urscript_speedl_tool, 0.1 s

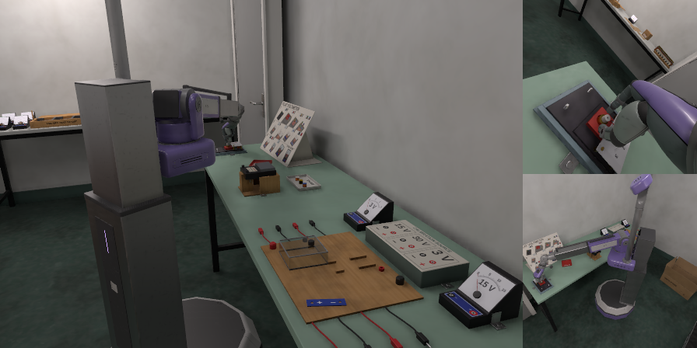R -211 549 2304, 0 100 0, -49 0 87, 9, tips 15 27 122, 15 67 123, 7 35 80, -8 31 76, -18 31 68. Base. Camera 606, -1 31 95, 100 4 0

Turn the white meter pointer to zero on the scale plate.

speedl(in_tool([-0.005, -0.007, -0.032, 0.00, 0.00, 0.00]), a=5)
rq_move(230)
set_thumb([0.000, 0.000, 0.000])
set_index([0.000, 0.000, 0.000])
set_middle([0.000, 0.000, 0.000])
set_ring([0.000, 0.000, 0.000])
set_little([0.000, 0.000, 0.000])
set_base([0.000, 0.000, 0.00])
